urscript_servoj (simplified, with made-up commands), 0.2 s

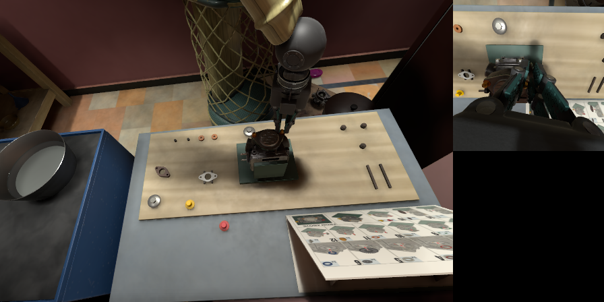R joints 147 44 -4 110 124 41 -101, 630 -514 180, 0 0 -100, 88 48 0, 11. Torso joints 743. Camera 785 -843 670, -39 29 -87, 74 67 -10
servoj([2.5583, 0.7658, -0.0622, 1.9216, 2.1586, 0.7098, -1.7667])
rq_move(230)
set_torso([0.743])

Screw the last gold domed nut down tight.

servoj([2.5575, 0.7640, -0.0640, 1.9201, 2.1602, 0.7089, -1.7605])
rq_move(238)
